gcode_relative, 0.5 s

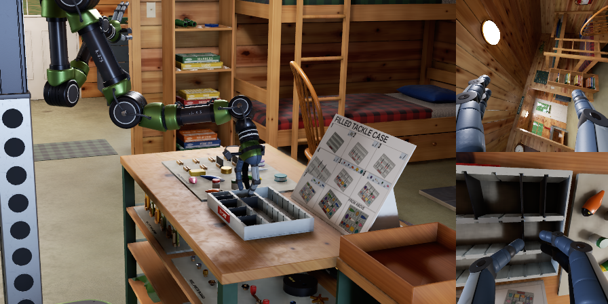R 524 -487 66, 0 12 -99, -9 99 12, 25, tips 0 -21 145, 12 20 147, -12 21 147. L 410 586 479, 64 71 29, 19 22 -96, 126, tips 0 75 145, 12 -74 147, -12 -74 147. Base. Camera -251 -2331 718, 35 90 -26, 93 -36 1

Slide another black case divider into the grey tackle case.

T1 G91 G1 X20.1 Y132.1 Z14.9 A-1.6 B-0.1 C26.8 S26.4
T2 G91 G1 X0.1 Y0.3 Z-0.2
